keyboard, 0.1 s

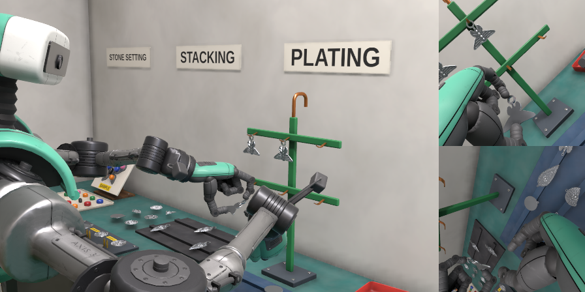R 68 317 984, -37 0 93, 43 89 17, 14, tips 15 27 124, 15 68 125, 6 44 74, -10 40 66, -21 39 60. L 40 319 1100, 44 88 17, -83 47 -30, 25, tips 16 -19 107, 16 -75 108, 6 -45 63, -10 -43 56, -22 -42 51. Base. Camera 497, 0 17 99, 100 0 0

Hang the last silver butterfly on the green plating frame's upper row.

R> a2 f2 w3 L> d2 r1 s4 x15
